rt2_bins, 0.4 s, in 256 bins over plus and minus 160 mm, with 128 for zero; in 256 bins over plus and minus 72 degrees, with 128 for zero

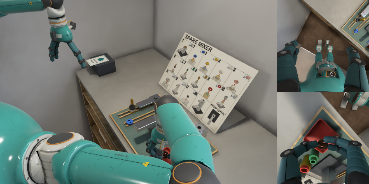R 334 -408 58, 0 0 -100, -20 98 -1, 18, tips 0 -20 130, 12 10 130, -12 19 131. L 436 49 282, 0 0 -100, 0 -100 0, 126, tips 0 75 145, 12 -74 147, -12 -74 147. Base. Camera -107 -548 714, 69 37 -62, 45 -89 -3

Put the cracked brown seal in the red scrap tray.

0 133 123 109 128 128 128 249 128 129 127 128 128 129 128 128 128 128 128 128 128 128 128 0 128 128 128 128 128 128 128 128 128 128 128 128
